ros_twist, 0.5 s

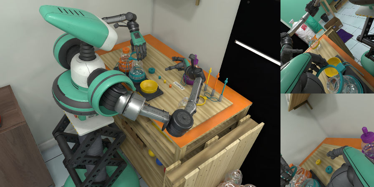R 508 -44 1080, -46 82 -33, 87 49 0, 96, tips 15 -13 123, 24 105 125, 7 106 125, -10 41 66, -21 39 59. L 396 146 1080, 0 -2 -100, 18 98 -2, 79, tips 15 0 125, 21 -93 125, 4 -96 125, -13 -92 121, -28 -91 108. Base. Camera -295 -858 1848, 44 61 -66, 82 -57 2

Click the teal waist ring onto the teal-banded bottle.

right_twist: {linear: {x: 0.000, y: 0.000, z: 0.000}, angular: {x: 0.00, y: 0.00, z: 0.00}}
right_gripper: {position: 0.096}
right_thumb: {thumb_x: 0.000, thumb_y: 0.000, thumb_z: 0.000}
right_index: {index_x: 0.000, index_y: 0.000, index_z: 0.000}
right_middle: {middle_x: 0.000, middle_y: 0.000, middle_z: 0.000}
right_ring: {ring_x: 0.000, ring_y: 0.000, ring_z: 0.000}
right_little: {little_x: 0.000, little_y: 0.000, little_z: 0.000}
left_twist: {linear: {x: 0.000, y: 0.000, z: 0.000}, angular: {x: 0.00, y: 0.00, z: 0.00}}
left_gripper: {position: 0.064}
left_thumb: {thumb_x: 0.000, thumb_y: 0.000, thumb_z: 0.000}
left_index: {index_x: 0.000, index_y: 0.000, index_z: 0.000}
left_middle: {middle_x: 0.000, middle_y: 0.000, middle_z: 0.000}
left_ring: {ring_x: 0.000, ring_y: 0.000, ring_z: 0.000}
left_little: {little_x: 0.000, little_y: 0.000, little_z: 0.000}
cmd_vel: {linear: {x: 0.000, y: 0.000}, angular: {z: 0.000}}
